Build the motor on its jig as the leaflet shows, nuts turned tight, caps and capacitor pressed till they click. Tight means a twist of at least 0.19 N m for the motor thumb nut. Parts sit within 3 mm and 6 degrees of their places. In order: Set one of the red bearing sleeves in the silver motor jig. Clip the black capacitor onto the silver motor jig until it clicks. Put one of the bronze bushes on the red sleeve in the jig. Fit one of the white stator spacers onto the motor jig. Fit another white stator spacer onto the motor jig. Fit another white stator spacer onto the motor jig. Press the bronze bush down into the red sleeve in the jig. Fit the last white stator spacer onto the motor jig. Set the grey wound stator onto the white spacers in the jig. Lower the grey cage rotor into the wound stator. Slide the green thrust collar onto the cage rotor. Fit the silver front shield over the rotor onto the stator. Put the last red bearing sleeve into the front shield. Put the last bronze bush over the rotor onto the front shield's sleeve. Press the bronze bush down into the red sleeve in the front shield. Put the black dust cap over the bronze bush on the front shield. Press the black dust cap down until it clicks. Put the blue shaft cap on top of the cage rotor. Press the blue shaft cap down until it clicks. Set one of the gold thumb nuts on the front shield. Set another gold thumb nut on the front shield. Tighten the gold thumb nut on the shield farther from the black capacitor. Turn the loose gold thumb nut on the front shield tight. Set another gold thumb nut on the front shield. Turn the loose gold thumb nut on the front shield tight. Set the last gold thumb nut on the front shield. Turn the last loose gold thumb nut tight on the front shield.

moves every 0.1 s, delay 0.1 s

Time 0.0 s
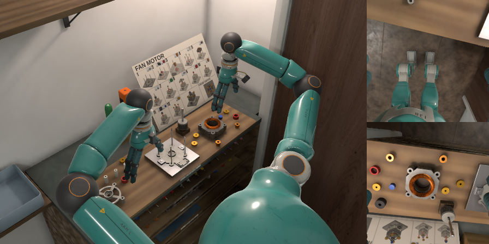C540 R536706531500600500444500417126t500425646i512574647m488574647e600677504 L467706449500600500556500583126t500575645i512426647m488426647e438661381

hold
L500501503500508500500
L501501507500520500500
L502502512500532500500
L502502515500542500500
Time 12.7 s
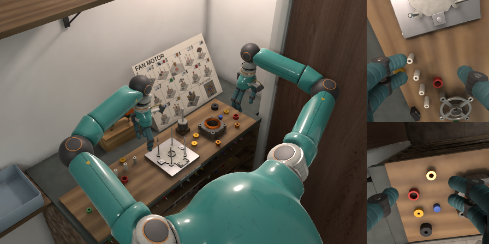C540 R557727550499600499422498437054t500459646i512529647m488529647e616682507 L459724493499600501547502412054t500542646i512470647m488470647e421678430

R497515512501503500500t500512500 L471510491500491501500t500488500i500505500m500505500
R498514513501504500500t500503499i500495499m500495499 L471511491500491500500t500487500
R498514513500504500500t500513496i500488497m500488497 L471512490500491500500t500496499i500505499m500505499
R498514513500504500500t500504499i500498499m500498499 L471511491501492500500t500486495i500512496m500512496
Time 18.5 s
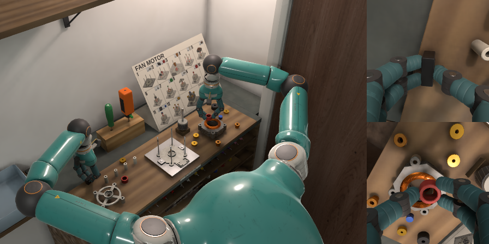C540 R519730536498600501401498515018t500483645i512517646m488518647e593685517 L409752475496600502585504448007t500512644i512488646m488488646e400690401

R460490464500522500500i500495498m500493497
R459492464500523501500t500508497i500494498
R460495464500523501500
R460499464500522500500t500509497m500493498e460494499 Le500500501
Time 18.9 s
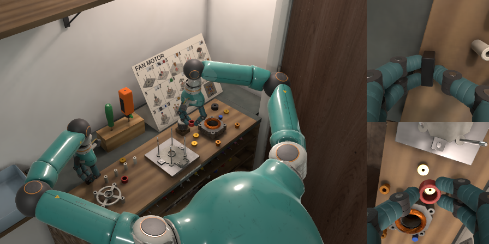C540 R500726519498600502413497549017t500483645i512517646m488518646e573683519 L409752475496600502585504448007t500512644i512488646m488488646e400690401

R462506466500521500500e462496497
R466513470500519501500i500494498m500492498e464500496
R477522480500513501500
R487529489500507501500t500506498i500496499m500494498
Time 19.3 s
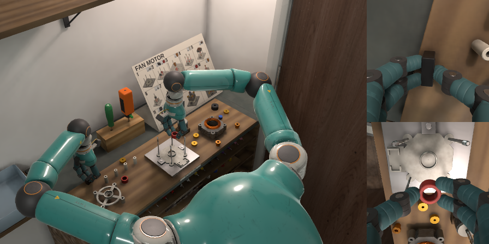C540 R485731507498600502429497570017t500483645i512517646m488518646e559683518 L409752475496600502585504448007t500512644i512488646m488488646e400690401

R495530496
R499525499500501500500
R501514500
hold
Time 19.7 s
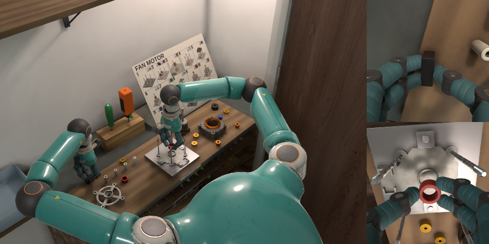C540 R484741505498600502431497572018t500483645i512517646m488518646e558688519 L409752475496600502585504448007t500512644i512488646m488488646e400690401

hold
Lt500469481i500527485m500527485
R500501500
R500509500499500501500
R499516500
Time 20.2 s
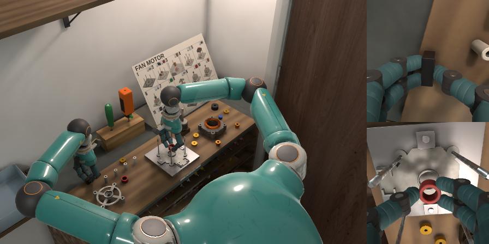C540 R484743505498600502431497572018t500483645i512517646m488518646e558689519 L409752475496600502585504448007t500512644i512488646m488488646e400690401

R500515500
R500508500t500505499i500497499m500496499
R500504500t500502500i500499500m500499500
R500503500t500499500i500501500m500501500
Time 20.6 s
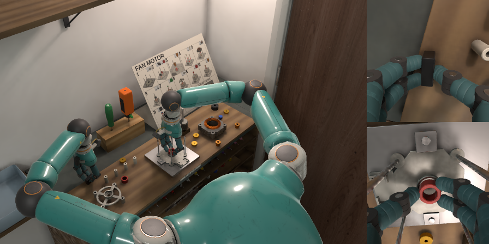C540 R484747505497600502431497572018t500482646i512517646m488518646e558691519 L409752475496600502585504448007t500512644i512488646m488488646e400690401

Rt500498500i500502500m500502500
Rt500497500i500504500m500503500
Rt500497500m500503500
Rt500497500
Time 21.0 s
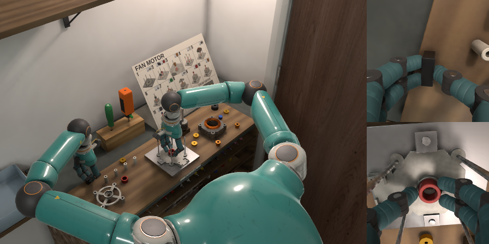C540 R484748505497600502431497572023t500480646i512520647m488521647e559692519 L409752475496600502585504448007t500512644i512488646m488488646e400690401

R500499500m500501500 L501498500
R500494500 L506489501
R500487500 L513479503500501500500
R500478500 L526472506500502500500
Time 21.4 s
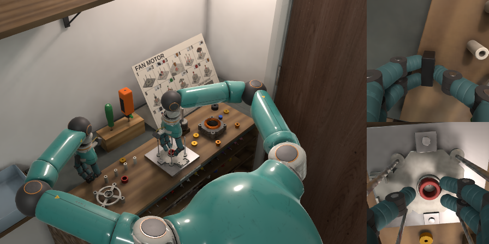C540 R484745505497600502431497572027t500477646i512521647m488522647e558691519 L412748476496600502585504448007t500512644i512488646m488488646e401688401

R501470501500499500500 L538470508500503500500
R505461502500497500500e505480498 L545471510500504500500
R511458504500493500500e509478498 L546473510499504500500
R520464507500487500500e518483499 L548474510499504500500e510490515
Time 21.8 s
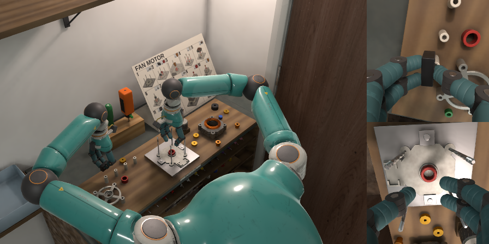C540 R486732506497600502429497570027t500477646i512521647m488522647e559685519 L427737479496600502583504444007t500512644i512488646m488488646e403685406

R528476511500482500500e527490501 L549476511500504500500e517486524
R537493514499477499500 L549481511499504500500e520487527
R543502517500473500500 L550478512500504500500
R545515518500472500500 L551482511500504499500
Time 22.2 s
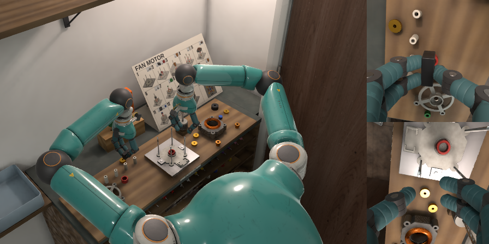C540 R501724512496600501409496542027t500477646i512521647m488522647e575682519 L450726484496600502579505439007t500512644i512488646m488488646e413677420

R543522517500472500500 L552484511500504499500
R541526516500473500500 L551487511500504500500
R539528515500474500500 L552490511500505500500
R537528514500476500500 L552495511500505499500
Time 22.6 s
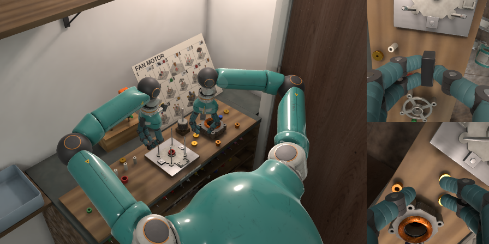C540 R519735519496600500400496503027t500477646i512521647m488522647e595687517 L473720489496600502575504434007t500512644i512488646m488488646e426674433

R533528513500478500500 L552502511500504499500e534496524
R525522510500483500500 L545513510501504500500
R517516507500489500500 L536523508501503500500
R508508503500494500500 L522533505
